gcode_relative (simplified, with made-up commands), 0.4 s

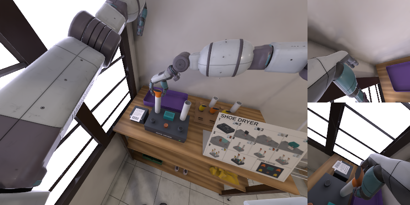R 651 -59 262, -2 0 -100, 43 90 -1, 38, tips 21 26 153, 34 83 155, 9 85 154. L 924 47 549, -26 22 -94, -96 -4 26, 119, tips 21 14 152, 30 -130 154, 6 -130 154. Base. Camera 133 -4 711, 69 -3 -72, -5 -100 0

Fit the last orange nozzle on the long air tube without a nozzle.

T1 G91 G1 X-0.1 Y0.0 Z2.9 A0.0 B0.0 C0.0 S62.4
T1 M100 (thumb) 1.0 -11.7 0.1
T1 M100 (index) 0.1 17.2 -0.9
T1 M100 (middle) 0.0 13.7 0.0
